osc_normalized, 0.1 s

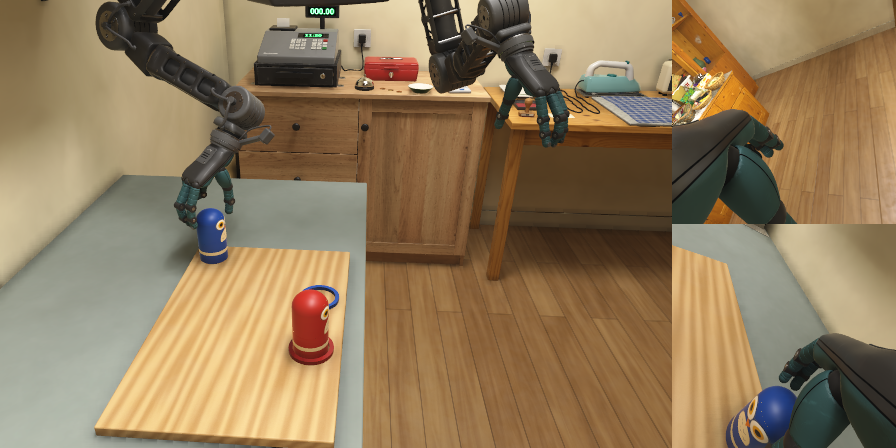R 168 -359 919, -1 0 -100, 22 -98 0, 71, tips 15 4 125, 23 90 126, 6 90 125, -10 41 66. L 490 146 1104, 0 0 -100, -100 0 0, 96, tips 15 12 123, 21 -106 124, 4 -106 125, -13 -107 122. Base. Camera 1116 -647 1405, -75 47 -47, 52 85 1

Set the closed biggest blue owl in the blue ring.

[0.001, -0.004, -0.024, 0.000, 0.000, 0.000, -0.47, 0.000, 0.000, 0.000, 0.000, 0.000, 0.000, 0.000, 0.000, 0.000, 0.000, 0.000, 0.000, 0.000, 0.000, 0.000, 0.000, 0.000, 0.000, -1.00, 0.000, 0.000, 0.000, 0.000, 0.000, 0.000, 0.000, 0.000, 0.000, 0.000, 0.000, 0.000, 0.000, 0.000, 0.000]
